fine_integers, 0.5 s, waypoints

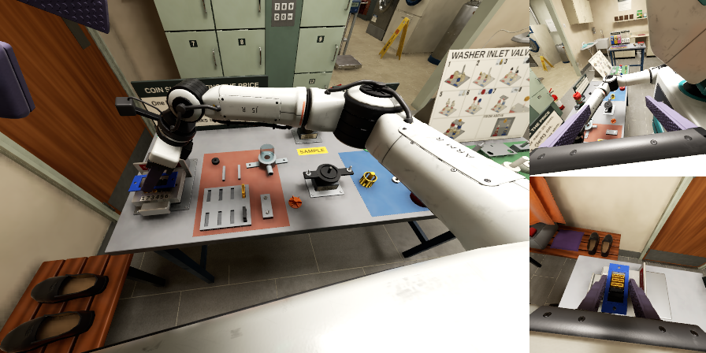R 484 210 90, 6 64 -77, 99 -10 0, 51. L 295 73 426, 7 -89 -45, -100 -9 2, 128. Base. Head -13 52. Camera 144 -17 452, 61 -14 -78, -22 -98 0
48418,21026,9009,-19238,-17345,-6922,5103,29486,7266,42631,16337,-14630,9822,12800,0,0,0,-2207,9003

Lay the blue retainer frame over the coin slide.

48523,20991,7575,-19185,-17302,-7012,4325,29476,7263,42635,16337,-14630,9822,12800,-9,0,-1,-2215,8996
